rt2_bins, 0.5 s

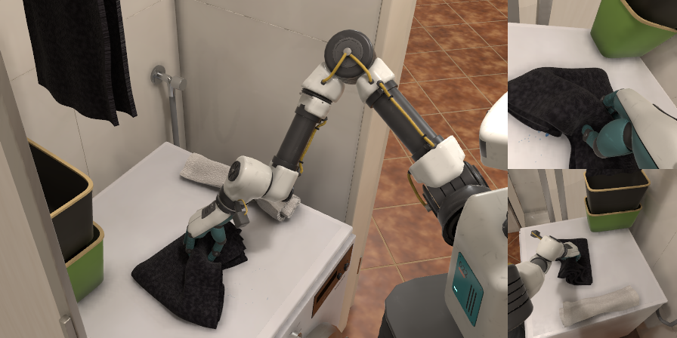R 500 -319 42, -9 10 -99, 98 -16 -11, 12, tips 22 47 120, 20 77 125, 4 72 126, -13 69 122, -28 71 109. Camera 585 530 1029, -16 -74 -65, -98 19 1

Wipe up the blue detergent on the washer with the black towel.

0 168 70 129 119 122 99 255 128 128 128 128 128 128 128 128 128 128 128 128 128 128 128
